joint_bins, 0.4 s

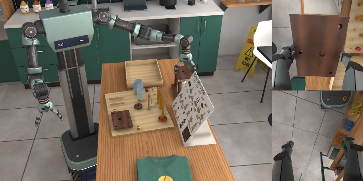R joints 10 8 104 9 -114 -88, 458 -274 116, 0 0 -100, 0 100 0, 126, tips 0 -75 146, 12 74 147, -12 74 147. L joints 26 59 52 51 -93 37, 427 704 188, 0 0 -100, -35 -94 0, 116, tips 0 67 147, 12 -66 147, -12 -66 147. Torso joints 809. Base. Camera 1953 -313 1230, -77 32 -55, 41 91 -4

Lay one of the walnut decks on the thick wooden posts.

128 128 128 128 128 128 255 128 128 128 128 128 128 128 128 128 128 127 127 127 129 128 204 128 128 128 128 128 128 128 128 128 128 128 128 128
